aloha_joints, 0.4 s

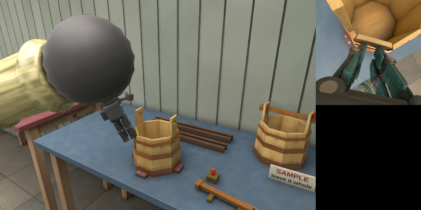R joints 122 51 56 131 78 75 103, 624 -213 144, 33 -15 -93, -41 -91 0, 19. Torso joints 592. Camera 273 -903 563, 54 75 -37, 80 -59 -3
[2.122, 0.885, 0.983, 2.288, 1.366, 1.315, 1.804, 0.17, 0.592]

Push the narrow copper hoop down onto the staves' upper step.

[2.135, 0.889, 0.991, 2.289, 1.406, 1.319, 1.790, 0.17, 0.592]
